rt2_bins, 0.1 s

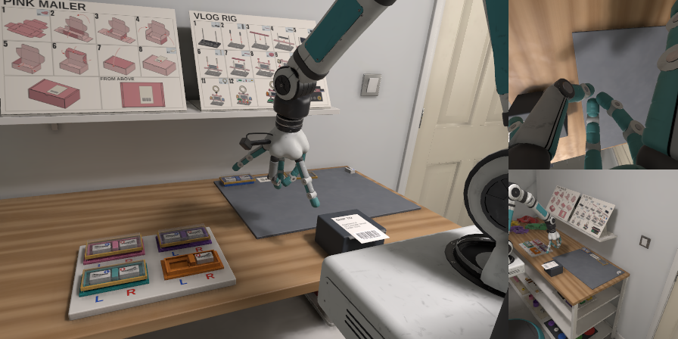R 535 88 146, 22 -6 -97, 54 -82 17, 8, tips 0 -11 146, 111 -36 131, 7 10 146, -8 10 146, -110 -36 132. Base. Camera -149 446 453, 87 -36 -34, -37 -93 4

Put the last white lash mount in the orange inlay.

0 135 108 129 133 120 104 243 128 126 130 132 126 124 129 129 130 127 128 130 126 127 126 128 128 128
